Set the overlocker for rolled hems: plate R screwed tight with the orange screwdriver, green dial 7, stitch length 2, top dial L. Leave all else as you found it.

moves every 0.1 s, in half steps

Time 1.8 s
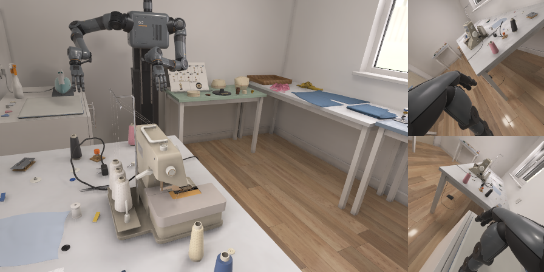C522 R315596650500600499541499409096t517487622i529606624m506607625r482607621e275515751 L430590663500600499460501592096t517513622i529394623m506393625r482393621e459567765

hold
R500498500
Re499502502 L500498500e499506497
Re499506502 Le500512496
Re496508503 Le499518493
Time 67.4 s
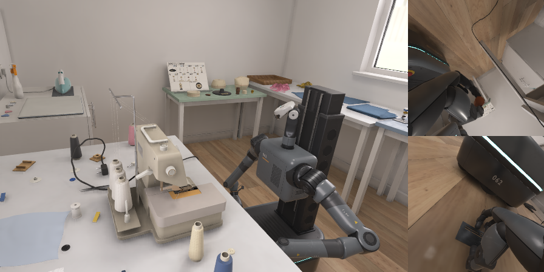C522 R583827664500600499528499404023t517519608i526573609m506544572r487540564e601699665 L558705490456445570522417448006t517469623i525438624m506455564r486457556e674690456

R500492500t500506499i499493498m500500497r500500497
R500484500t501507498m500500497r500500497e502480514
R498476499t501508498i499492498m500500497
R500464500i499491497m500500497r500501498
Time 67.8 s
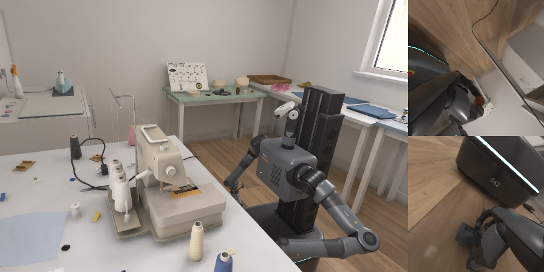C522 R583823664501600499529499404023t517519608i526573609m506544568r487540561e601695668 L558705490456445570522417448006t517469623i525438624m506455564r486457556e674690456

R500456500t501509498m500500497r500501498
R500458500t502510497i499490496r500501498
R501468498
R501482498m500501498r500501498
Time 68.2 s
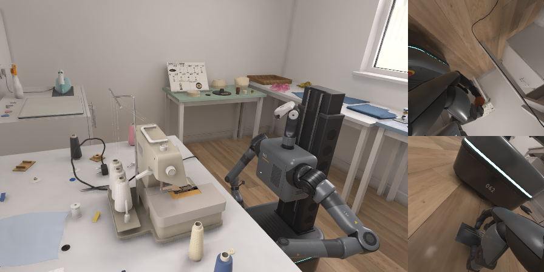C522 R583815664500600499529499404023t516519608i526573609m506544565r487541559e604687672 L558705490456445570522417448006t517469623i525438624m506455564r486457556e674690456

R500494500
hold
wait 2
R500498500 L500498500
R500494500 L500494500
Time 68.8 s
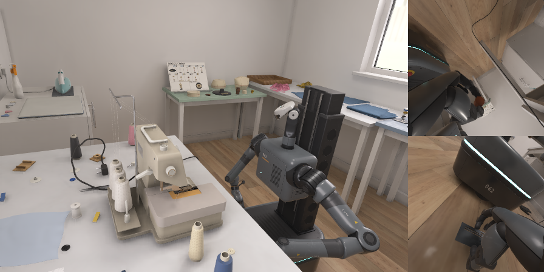C522 R583814664500600499529499404023t516519608i526573609m506545564r487542557e605686673 L558705490456445570522417448006t517469623i525438624m506455564r486457556e674690456

R500486500e497484501 L500488500e500486500
R500480500e496478500 L500480500e500478500
R499474502e498474499 L500474500e500472500
R500468500e500468500 L500470500e500468500
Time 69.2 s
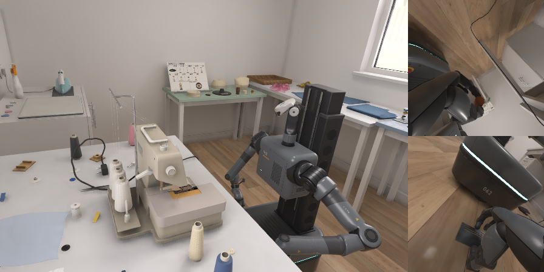C522 R583810664500600499529499404023t516519608i526573609m506545564r487542557e604682673 L558700491456445570522417448006t517469623i525438624m506455564r486457556e674686456

R500462500e500460500 L500462500e500462500
R500456500e502456501 L500456500e500458500
R500450500e503450504 L500450500e502456501
R502450501e501450503 L500452500e503456499
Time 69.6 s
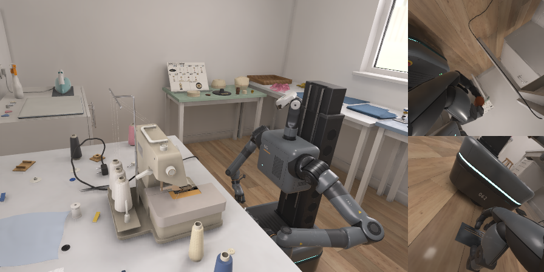C522 R583800664500600499529499404023t516519608i526573609m506545564r487542557e604672673 L558690491456445570522417448006t517469623i525438624m506455564r486457556e674677455

R500454500e501454503 L500454500e500456500
R500456500e500456500 L500456500e500458500
R500458500e500458500 L500458500e500456500
R500460500e500460500 L501460498e500458500
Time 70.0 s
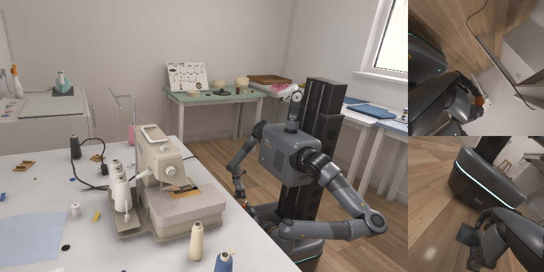C522 R584790664500600499529499404023t516519608i526573609m506545564r487542557e604662674 L558681491456445570522417448006t517469623i525438624m506455564r486457556e674667455

R498460499e500460500 L501460498e500460500
R500458500e500460500 L500460500e500460500
R500458500e500458500 L500458500e500458500
R500460500e500460500 L500460500e500460500
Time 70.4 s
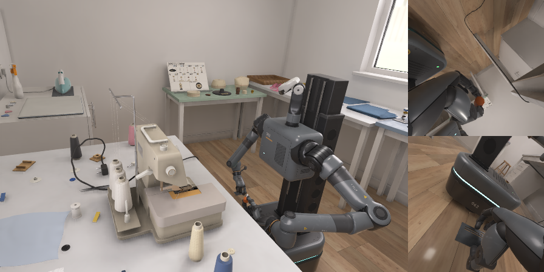C522 R583781664500600499529499404023t516519608i526573609m506545564r487542557e605654674 L558672490456445570522417448006t517469623i525438624m506455564r486457556e674659455

R500462500e500462500 L500462500e500462500
R500462500e500462500 L500462500e500462500
R500460500e500460500 L500460500e500462500
R500460500e500460500 L500460500e500460500
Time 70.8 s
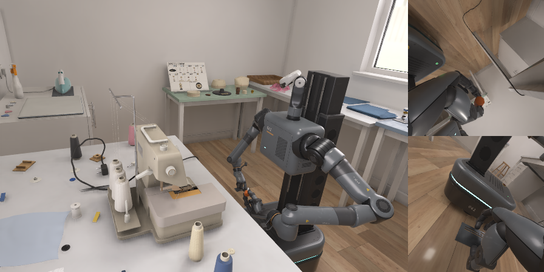C522 R583773664500600499529499404023t516519608i526573609m506545564r487542557e604645674 L558664490456445570522417448006t517469623i525438624m506455564r486457556e674650455

R500460500e500460500 L500462500e500460500
R500460500e500460500 L500460500e500460500
R500460500t503510497i499489496r500501499e500460500 L500460500e500460500
R500460500e500460500 L500460500e500460500
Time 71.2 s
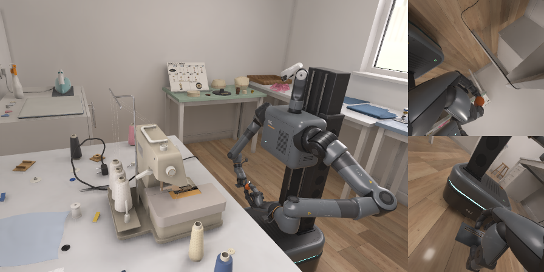C522 R583764664500600499529499404023t517519608i526573609m506545564r486543557e604637674 L558655490456445570522417448006t517469623i525438624m506455564r486457556e674641455

R500460500e500460500 L500460500e500460500
R500460500e500460500 L500460500e500460500
R500460500e500460500 L500460500e500460500
R500460500e500460500 L500462500e499460502
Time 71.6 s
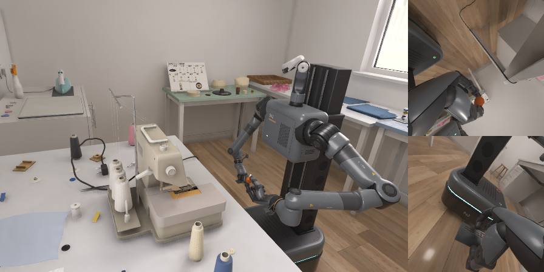C522 R583756664500600499529499404023t517519608i526573609m506545564r486543556e604628674 L558646490456445570522417448006t517469623i525438624m506455564r486457556e674633455

R500458500e500458500 L500458500e500458500
R500458500e500458500 L500458500e500458500
R500460500e500460500 L500460500e500460500
R500462500e501462498 L500462500e499462502
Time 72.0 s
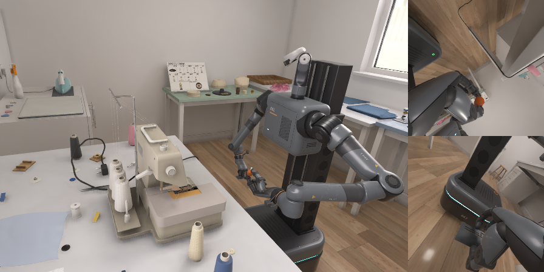C522 R583748664500600499529499404023t517519608i526573609m506545564r486543556e604619674 L558639490456445570522417448006t517469623i525438624m506455564r486457556e674624455

R500460500e500460500 L500460500e500460500
R500456500e500456500 L500456500e500458500
R500458500e500458500 L500458500e500458500
R500458500e500458500 L500458500e500458500
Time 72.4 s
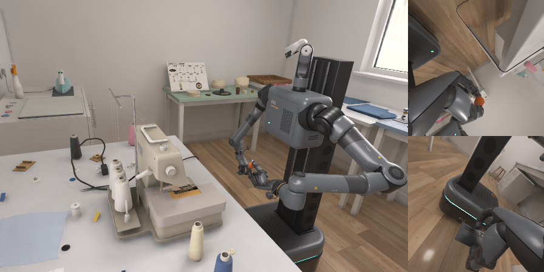C522 R583738664500600499529499404023t517519608i526573609m506545564r486543556e604610674 L558629491456445570522417448006t517469623i525438624m506455564r486457556e674615455

R500458500e500458500 L500458500e500458500
R500456500e502456501 L500456500e500458500
R500460500e500460500 L500460500t504487497i499511497e500460500
R500462500e500460500 L500462500e500460500
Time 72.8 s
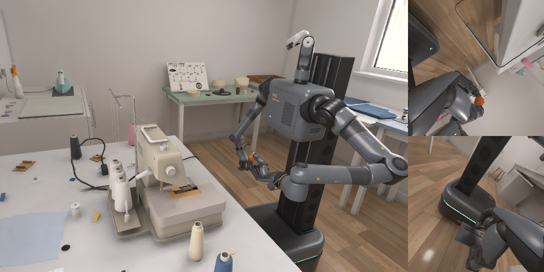C522 R583729664500600499529499404023t517519608i526573609m506545564r486543556e605602674 L558620491456445570522417448006t517469623i525437625m506455564r486457556e674606455

R500460500e500460500 L500462500e500460500
R500458500e500458500 L500458500e500460500
R500458500e500458500 L501458498e500460500
R500462500e500462500 L500462500t502489496i499513495e499462502
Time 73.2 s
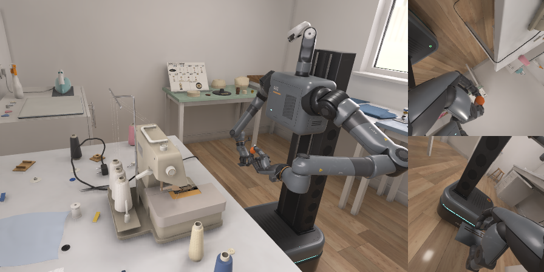C522 R583721664500600499529499404023t517519608i526573609m506545564r486543556e604593674 L558611490456445570522417448006t518468623i525437625m506455564r486457556e674598455

R500466500e499466497 L500468500e499462502
R500472500e498472495 L500472500e499464502
R500480500e497478496 L500478500e499474502
R500486500e500486500 L500486500e499486502
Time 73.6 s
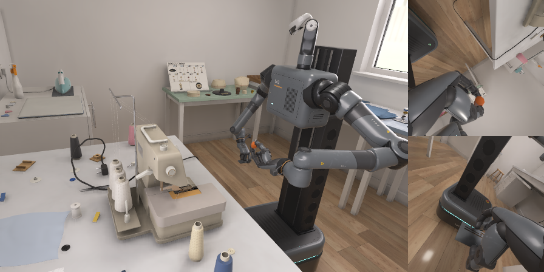C522 R583715664500600499529499404023t517519608i526573609m506545564r486543556e604587673 L558606490456445570522417448006t517469623i525438624m506455564r486457556e674590456

R500492500 L500492500e500494500
hold
hold
hold
R500494500 L500494500
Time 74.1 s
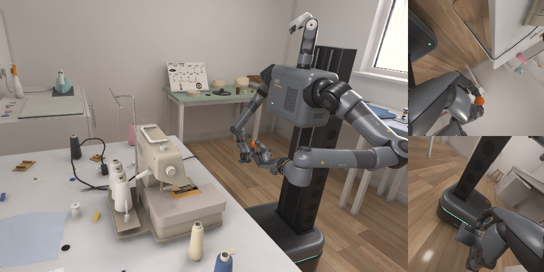C522 R583715664500600499529499404023t517519608i526573609m506545564r486543556e604586673 L558605490456445570522417448006t517469623i525438624m506455564r486457556e674590456

R500482500e499480502 L500482500e500482500
R500466500e500466500 L500468500e500466500
R500452500e502452501 L500454500e500454500
R500444500e503444504 L500446500e503452499
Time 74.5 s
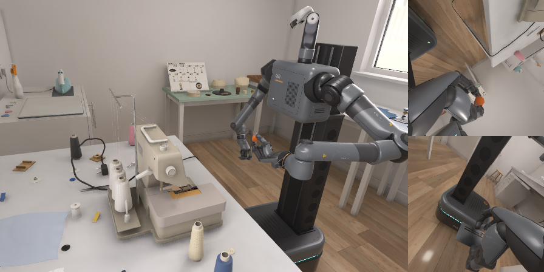C522 R583707664500600499529499404023t517519608i526573609m506545564r486543556e604580673 L558597490456445570522417448006t517469623i525438624m506455564r486457556e674584456

R500446500e502446505 L500446500e503452499
R500456500e502456501 L500456500e500458500
R498460499e500460500 L500458500e500458500
R500460500e500460500 L500460500e500458500
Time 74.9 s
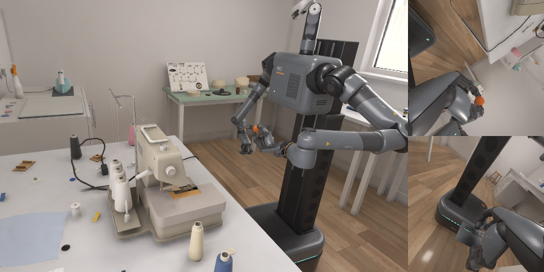C522 R583697664500600499529499404023t517519608i526573609m506545564r486543556e605569674 L558587491456445570522417448006t517469623i525438624m506455564r486457556e674574455

R500460500e500460500 L500462500e500460500
R500462500e500462500 L501462498e499462502
R500470500e497470496 L500468500e499464502
R500484500e498484495 L500484500e499476502
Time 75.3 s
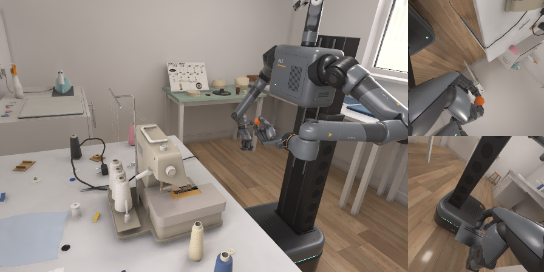C522 R583690664500600499529499404023t517519608i526573609m506545564r486543556e604562673 L558580491456445570522417448006t517469623i525438624m506455564r486457556e674566455

L500496500
hold
hold
hold
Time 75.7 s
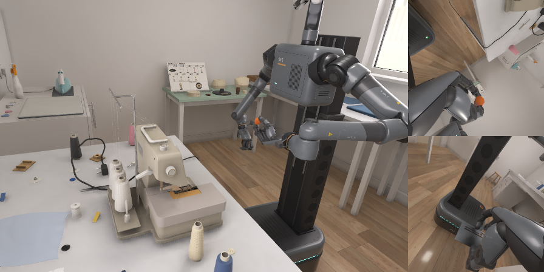C522 R583690664500600499529499404023t517519608i526573609m506545564r486543556e604561673 L558580490456445570522417448006t517469623i525438624m506455564r486457556e674565456

R484482477
R467462449
R452444424
R442434408
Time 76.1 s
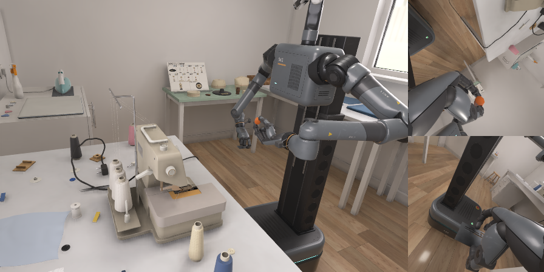C522 R576681652501600499529499404023t517519608i526573609m506545564r486543556e603555676 L558580491456445570522417448006t517469623i525438624m506455564r486457556e674565456

R436432402e456448521
R433432403
R433432403
R433430403
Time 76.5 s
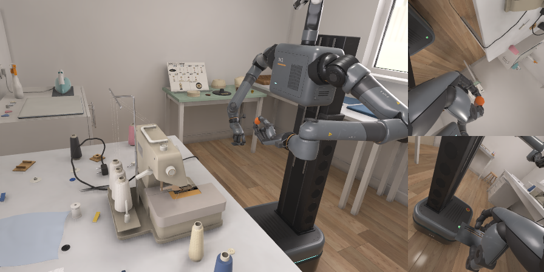C522 R562666631501600500529499404023t517519608i526573609m506545564r486543556e593545679 L558580490456445570522417448006t517469623i525438624m506455564r486457556e674565456

R432430403500498500500
R432432403
R431436404
R431436404
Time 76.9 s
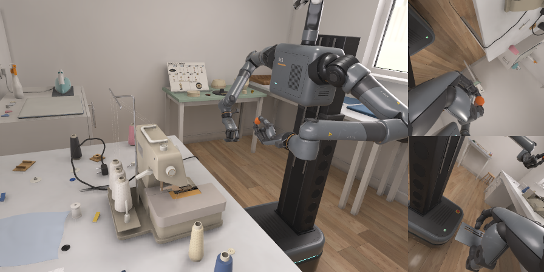C522 R547652610501600500530500405023t517519608i526573609m506545564r486543556e581542679 L558580490456445570522417448006t517469623i525438624m506455564r486457556e674565456

R428434405
R425434406
R423438407
R420440408498498499500
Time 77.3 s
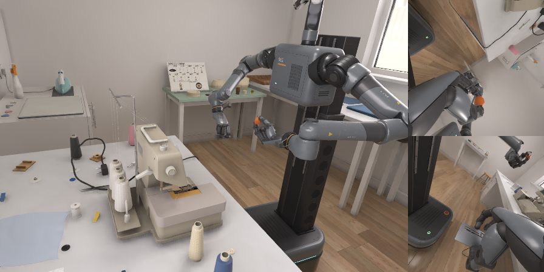C522 R531638590501600500530500405023t517519608i526573609m506545564r486543556e571548675 L558580490456445570522417448006t517469623i525438624m506455564r486457556e674565456

R417440409
R413444413
R404452418499498502500
R397462424
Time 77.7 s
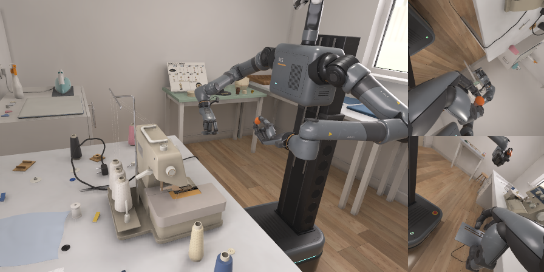C522 R512627572501600500532500405023t517519608i526573609m506545564r486543556e556560664 L558580490456445570522417448006t517469623i525438624m506455564r486457556e674565456

R396480421
R395496414
R397510415
R397516419
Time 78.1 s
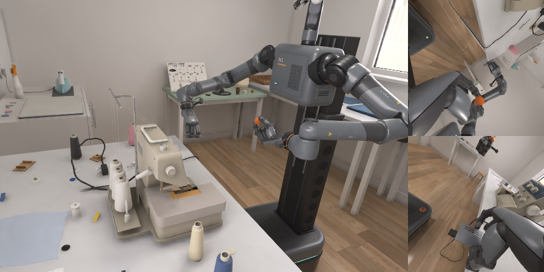C522 R489627554501600500532499405023t517519608i526573609m506545564r486543556e540568644 L558580490455445570522417448006t517469623i525438624m506455564r486457556e674565456

R411522437
R429522459
R458514482
R484504497
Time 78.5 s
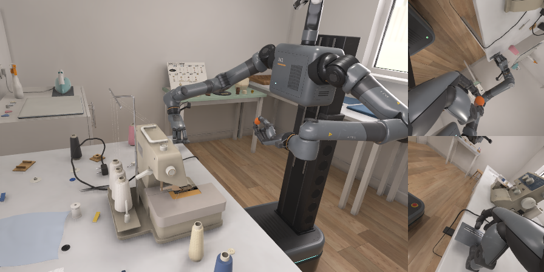C522 R477630546502600500532499405023t517519608i526573609m506545564r486543556e531570627 L558580490455445570522417448006t517469623i525438624m506455564r486457556e674565456

hold
hold
R500500500501500503500
hold
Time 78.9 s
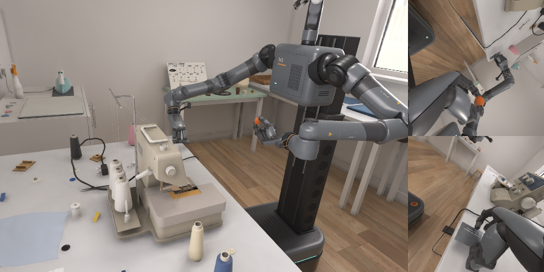C522 R477630546500600500532500405023t517519608i526573609m506545564r486543556e531570627 L558580490456445570522417448006t517469623i525438624m506455564r486457556e674565456

hold
hold
R508512506
R515524510500502500500
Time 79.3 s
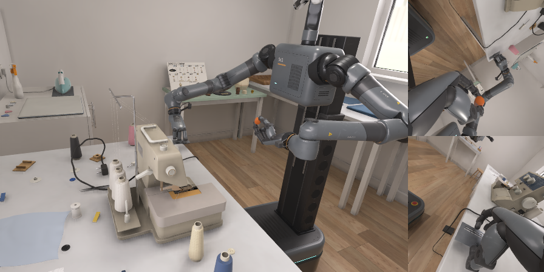C522 R478632547500600500532500405023t517519608i526573609m506545564r486543556e531570627 L558580490456445570522417448006t517469623i525438624m506455564r486457556e674565456

R519530511
R519528511498504499500
R515526510
R510520507500502500500
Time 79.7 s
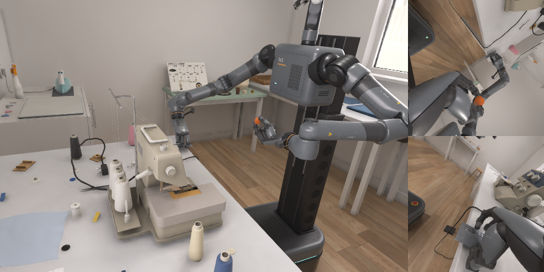C522 R481638549500600499529499404023t517519608i526573609m506545564r486543556e535573630 L558580490456445570522417448006t517469623i525438624m506455564r486457556e674565456

R505516503
R503514499
R500512500
R500508500
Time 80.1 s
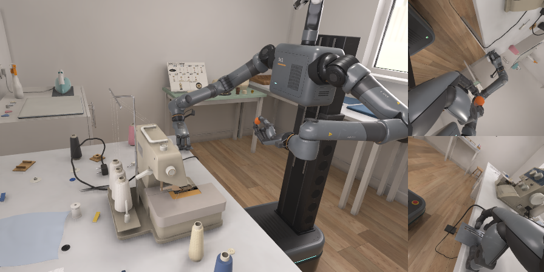C522 R482641549500600500529500404023t517519608i526573609m506545564r486543556e535574630 L558580490456445570522417448006t517469623i525438624m506455564r486457556e674565456

R500504500
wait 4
Rt501505499i500495498
Rt501500500i500499500
Rt500499500i500501500 Lt501488497i499511497
Rt500498500i500502500
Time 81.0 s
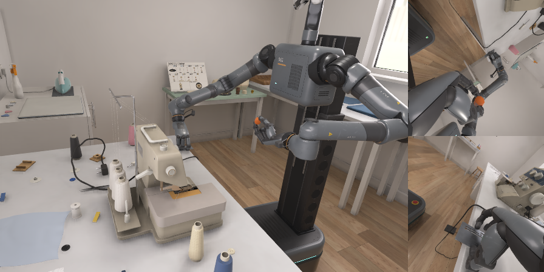C522 R482641549500600500529500404024t518518608i526573609m506545564r486543556e535574629 L558580490456445570522417448006t517469623i525438624m506455564r486457556e674565456

R500502500t500497500i500503500
Rt500496500i500504500
Rt500493504i501509504m500499504r500498504
Rt500493505i501509505m500500506r500497506
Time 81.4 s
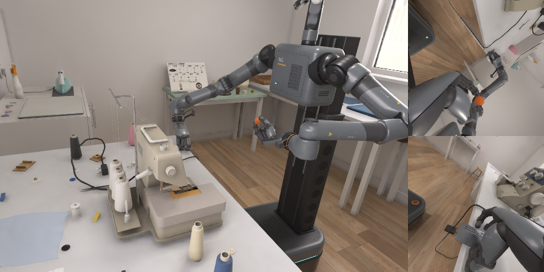C522 R482641549500600500529500404029t518515608i527577610m506545564r486543557e535574629 L558580490456445570522417448006t516468623i525437625m506455564r486457556e674565456

Rt500493505i501509505m500500506r500498507
Rt499493504m500500506r500499506
Ri500505502m500499505r500500504 Lt504489497i499513496
Rt499494503r500500503
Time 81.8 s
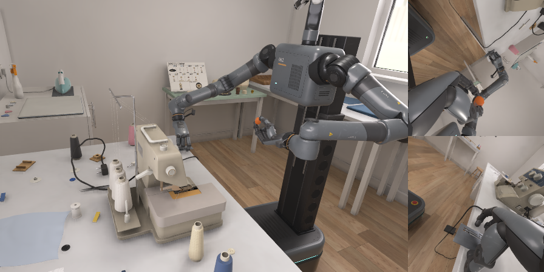C522 R482640549500600499529500404036t518511613i527583614m506544573r487540565e535574629 L559580490456444570522417448006t516468623i525437625m506455564r486457556e674565456

R500506504m500500502e498494504
R500496504i500501501
R494482504t499497501i500499501
R487462496t500506499i499493500r500500499
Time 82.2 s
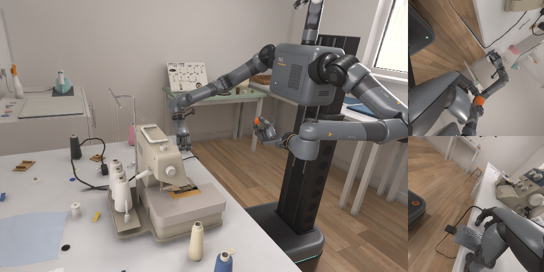C522 R481638549500600500529500404041t517507615i527585615m506544574r487540567e535572630 L558580490456445570522417448006t517469623i525437625m506455564r486457556e674565456

R480448490t501513497i499488498m500500497r500500497
R479446488t500503497i500498498m500500501r500500501
R484460492t500501500i500500499m500500501r500500501
R490482497t500496499i501505499
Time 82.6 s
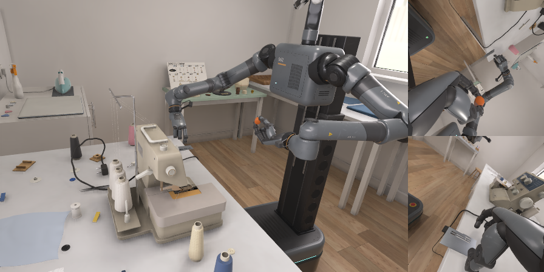C522 R477628547500600500529500404031t517514612i527579614m506544575r487540566e532569629 L558580490456444570522417448006t517469623i525437625m506455564r486457556e674564456

hold
Rt500498499
hold
hold
Rt500499501i500501502m500500501
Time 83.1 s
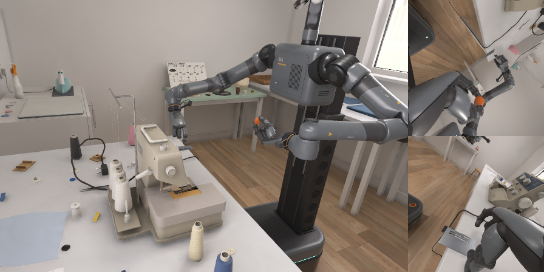C522 R477627547500600500529500404034t517512612i527581613m506544575r487540566e531568629 L558580490456445570522417448006t517469623i525437625m506455564r486457556e674564456

Rt500495505i500506507m500501511
Rt500487510i501515511m500511531
Rt500482509i502520508m500540545
Rt500482505i501517503m500559536
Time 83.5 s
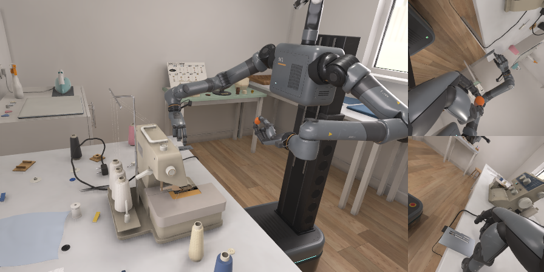C522 R477627547500600500529500404071t517496622i529601624m506567617r487540566e531569629 L558580490456445570522417448006t517469623i525437625m506455564r486457556e674564456

Rm500551517
Rm500523502
Rt500498499m500509499
hold
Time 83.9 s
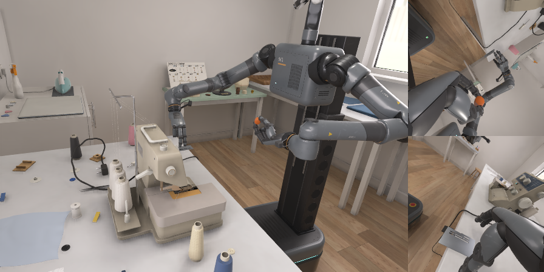C522 R477627547500600500529500404096t517488622i529605624m506605625r487540566e531569629 L558580490456445570522417448006t517469623i525437625m506455564r486457556e674564456

Rt500499500
Rt500499500
hold
hold
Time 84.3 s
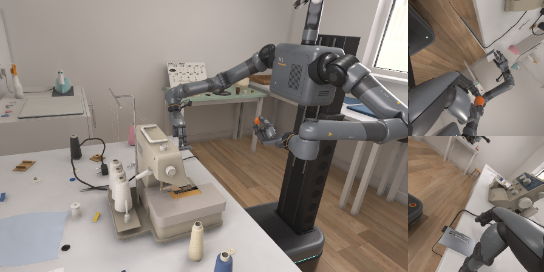C522 R477627547500600500529500404096t517487622i529605624m506607624r487540566e531569629 L558580490456445570522417448006t517469623i525437625m506455564r486457556e674564456

R522498509506490512500t500505502i500495501m500495500
R545496517512478526500t500510502i499490501m500489500
R560494522517470535500t500511501i499490500m500488500
R566492525518468540500t500511500i499492499m500488500
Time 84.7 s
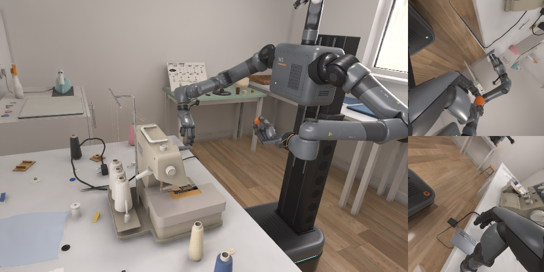C522 R486626551480598507543516411080t517498624i528593625m506595624r487540566e534568637 L558580490456445570522417448006t517469623i525437625m506455564r486457556e674564456

R567494526518466540500t500511500i499492499m500488500
R567498526518464540500t500512500i499489500m500488500
R558504523520464541500t500513500i499489500m500488500
R545510517519466543500t500512500i499489500m500488500
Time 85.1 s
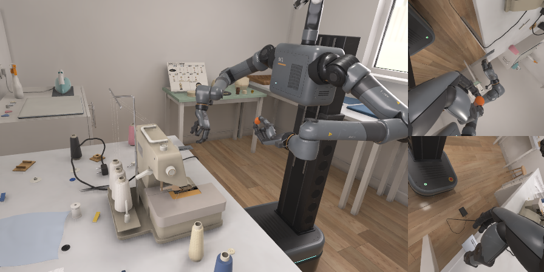C522 R497626556452587511554539426055t517510624i527582625m506582625r487540566e540565647 L558580490456445570522417448006t517469623i525437625m506455564r486457556e674565456

R534518512518466542500t500510500i499488500m500488500
R528524511518466540500t500509500i499488500m500488500
R523524511520466541500t500509500i499494500m500495500
R523524511519466543500t500501500m500499500
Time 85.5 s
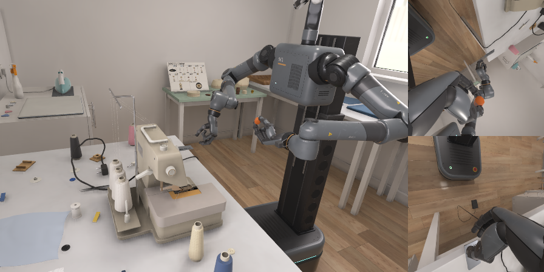C522 R502630559423564505553568450029t517523624i526569625m506569625r487540566e543566650 L558580490456445570522417448006t517469623i525437625m506455564r486457556e674564456

R525524512519464543500t500503499i500496499m500497499
R523524511519464543500t500501500i500498500m500498500
R519526511519466543500m500499500
R517526511519466543500t500507499i500497499m500498499r500500499
